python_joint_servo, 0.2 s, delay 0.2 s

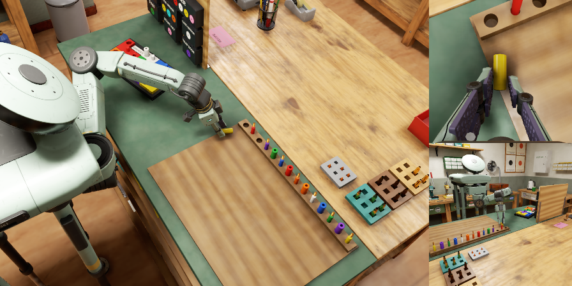R joints -73 107 73 127 -100 -73 -36, 671 -2 934, 37 -15 -91, -38 -93 0, 23. Torso joints 593. Base. Camera 130 -726 2079, 35 48 -81, 84 -54 4
arm.servo_j([-1.283, 1.871, 1.273, 2.215, -1.748, -1.275, -0.629])
arm.gripper.move(0.023)
torso.move(0.593)
base.move(0.000, 0.000, 0.000)

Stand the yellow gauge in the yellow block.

arm.servo_j([-1.284, 1.872, 1.272, 2.216, -1.748, -1.275, -0.629])
arm.gripper.move(0.010)
